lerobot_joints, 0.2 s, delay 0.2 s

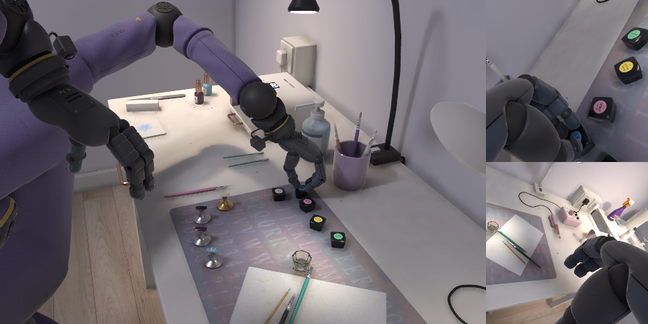R joints 143 1 -84 102 -89 96 -79, 441 73 269, 0 0 -100, 100 0 0, 83, tips 17 -11 104, 26 92 107, 7 92 107. L joints -22 104 23 108 62 -47 60, 568 486 33, 1 1 -100, -95 -31 -1, 9, tips 16 -28 104, 26 -52 105, 7 -52 105. Torso joints 151. Camera 785 -277 576, -36 77 -53, 91 42 1
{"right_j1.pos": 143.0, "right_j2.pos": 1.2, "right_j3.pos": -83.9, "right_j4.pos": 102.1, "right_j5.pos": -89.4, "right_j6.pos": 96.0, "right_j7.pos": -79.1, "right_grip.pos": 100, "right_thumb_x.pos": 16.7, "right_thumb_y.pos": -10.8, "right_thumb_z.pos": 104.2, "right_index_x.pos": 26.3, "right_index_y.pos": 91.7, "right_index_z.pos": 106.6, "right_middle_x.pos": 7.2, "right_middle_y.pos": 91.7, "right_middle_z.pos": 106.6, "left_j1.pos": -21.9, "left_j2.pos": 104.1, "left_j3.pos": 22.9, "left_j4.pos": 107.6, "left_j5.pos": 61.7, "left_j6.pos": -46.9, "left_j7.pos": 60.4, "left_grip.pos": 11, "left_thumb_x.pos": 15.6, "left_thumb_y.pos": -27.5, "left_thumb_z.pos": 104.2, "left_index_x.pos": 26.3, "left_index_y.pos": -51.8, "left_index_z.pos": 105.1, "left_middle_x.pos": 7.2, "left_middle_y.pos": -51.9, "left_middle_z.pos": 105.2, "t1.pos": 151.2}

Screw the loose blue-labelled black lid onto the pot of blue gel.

{"right_j1.pos": 143.0, "right_j2.pos": 1.1, "right_j3.pos": -83.9, "right_j4.pos": 102.0, "right_j5.pos": -89.3, "right_j6.pos": 96.1, "right_j7.pos": -79.2, "right_grip.pos": 100, "right_thumb_x.pos": 16.7, "right_thumb_y.pos": -10.8, "right_thumb_z.pos": 104.2, "right_index_x.pos": 26.3, "right_index_y.pos": 91.7, "right_index_z.pos": 106.6, "right_middle_x.pos": 7.2, "right_middle_y.pos": 91.7, "right_middle_z.pos": 106.6, "left_j1.pos": -20.9, "left_j2.pos": 101.7, "left_j3.pos": 21.0, "left_j4.pos": 100.2, "left_j5.pos": 89.2, "left_j6.pos": -35.0, "left_j7.pos": 11.5, "left_grip.pos": 0, "left_thumb_x.pos": 17.7, "left_thumb_y.pos": -34.0, "left_thumb_z.pos": 102.6, "left_index_x.pos": 26.3, "left_index_y.pos": -47.5, "left_index_z.pos": 103.8, "left_middle_x.pos": 7.2, "left_middle_y.pos": -51.0, "left_middle_z.pos": 105.3, "t1.pos": 150.8}
